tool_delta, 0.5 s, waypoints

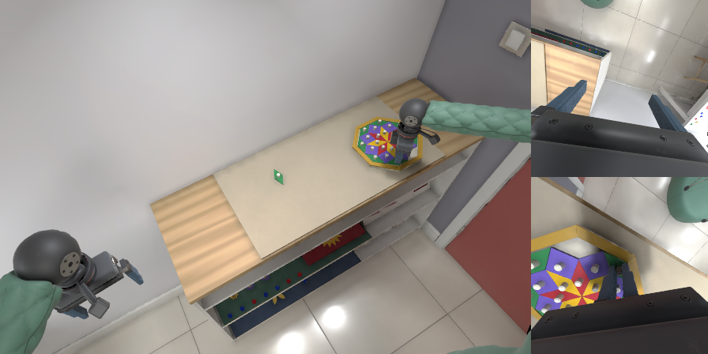R 402 945 721, 1 100 -7, -33 -6 -94, 11. L -375 666 187, 0 100 0, -83 0 -55, 110. Base. Camera 990, -6 82 57, 100 8 0

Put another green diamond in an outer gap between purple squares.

R498500503503499500489 L501500500 B500500500
